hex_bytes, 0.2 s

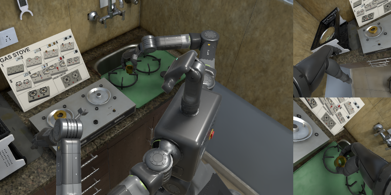R -33 1076 1240, 0 100 0, -85 0 52, 38, tips 15 18 124, 23 70 125, 6 72 125, -10 42 56, -22 42 51. L -280 927 607, 0 100 0, 89 0 -45, 96, tips 15 12 123, 21 -106 124, 4 -106 125, -13 -107 122, -28 -104 102. Base. Camera 2039, 4 72 69, 100 -6 0

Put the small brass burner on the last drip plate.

A408757BC800800800C0B800800800800800800800800800800800800800800800800800800800800800000800800800800800800800800800800800800800800800800800800
